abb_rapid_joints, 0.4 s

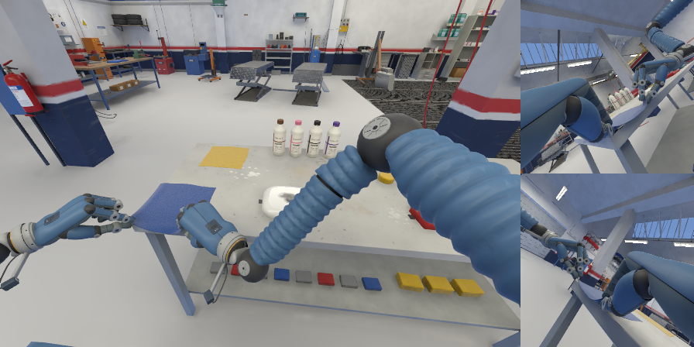R joints 96 -9 41 105 -30 69 -37, 538 326 32, 44 63 -64, 37 53 76, 0, tips 26 60 199, 30 85 201, 10 70 120, -18 65 107. L joints 155 126 24 92 -34 -57 -93, 540 545 35, 54 -54 -64, -45 45 -77, 0, tips 26 -60 199, 31 -85 201, 11 -70 120, -18 -65 107. Torso joints 287. Camera 105 17 588, 81 8 -57, 10 -99 0
T_ROB_R: MoveAbsJ [96.5,-9.0,41.1,104.8,-30.3,68.6,-36.7], vmax, fine, tool0;
T_ROB_R: g_MoveTo 0.0;
T_ROB_R: Set_thumb [26.2,60.0,198.9];
T_ROB_R: Set_index [30.4,85.4,200.9];
T_ROB_R: Set_middle [10.5,69.9,119.7];
T_ROB_R: Set_ring [-18.2,64.7,107.0];
T_ROB_L: MoveAbsJ [155.3,126.3,23.9,92.0,-33.9,-57.1,-93.1], vmax, fine, tool0;
T_ROB_L: g_MoveTo 0.0;
T_ROB_L: Set_thumb [26.2,-60.4,198.9];
T_ROB_L: Set_index [30.7,-85.0,200.8];
T_ROB_L: Set_middle [10.6,-69.9,119.7];
T_ROB_L: Set_ring [-18.4,-64.7,106.8];
Set_torso [286.8];

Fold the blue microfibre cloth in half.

T_ROB_R: MoveAbsJ [97.4,-8.7,41.5,104.9,-30.1,67.9,-36.4], vmax, fine, tool0;
T_ROB_R: Set_thumb [29.3,92.0,188.0];
T_ROB_R: Set_index [35.9,54.1,188.5];
T_ROB_R: Set_middle [10.5,68.9,114.5];
T_ROB_R: Set_ring [-18.2,64.7,101.9];
T_ROB_L: MoveAbsJ [155.8,125.6,23.7,92.3,-33.7,-56.4,-92.4], vmax, fine, tool0;
T_ROB_L: Set_thumb [29.4,-90.1,187.9];
T_ROB_L: Set_index [35.6,-54.7,188.6];
T_ROB_L: Set_middle [10.6,-68.9,114.4];
T_ROB_L: Set_ring [-18.4,-64.8,101.8];
